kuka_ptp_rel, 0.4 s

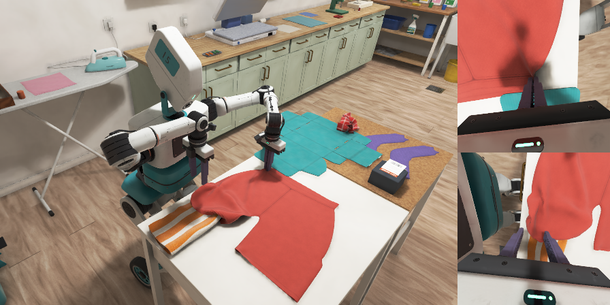R joints 139 33 -101 125 -46 82 5, 271 -95 272, 0 1 -100, 98 -18 0, 55. L joints 102 58 -91 116 100 -95 -43, 401 251 165, 0 -1 -100, -98 18 0, 3. Torso joints 202. Base. Camera 903 -832 1099, -45 67 -59, 82 58 3

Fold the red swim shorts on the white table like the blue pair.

R: PTP_REL {A1 0.06, A2 0.12, A3 0.03, A4 0.15, A5 0.02, A6 -0.02, A7 0.05}
L: PTP_REL {A1 1.05, A2 -1.21, A3 0.76, A4 -0.12, A5 0.91, A6 -1.11, A7 1.72}
L: GRIP(0.0)
